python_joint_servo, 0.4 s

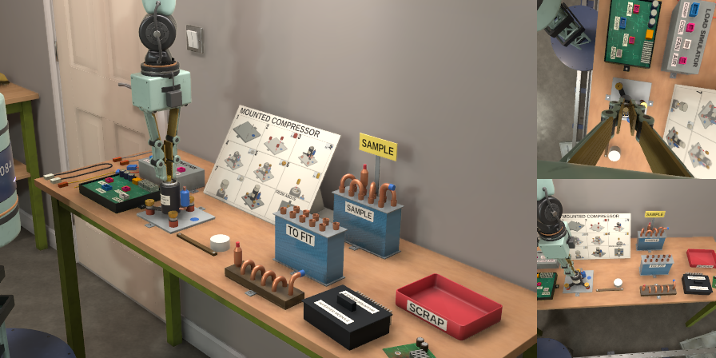R joints -7 42 142 0 -4 53, 509 60 832, 0 0 -100, 72 70 0, 12. Torso joints 165. Base. Camera 815 -1655 1458, -3 93 -35, 100 3 0
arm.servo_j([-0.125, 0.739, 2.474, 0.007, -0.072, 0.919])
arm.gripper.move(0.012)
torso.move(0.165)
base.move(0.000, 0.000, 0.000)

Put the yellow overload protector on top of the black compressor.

arm.servo_j([-0.125, 0.739, 2.473, 0.008, -0.072, 0.928])
arm.gripper.move(0.053)
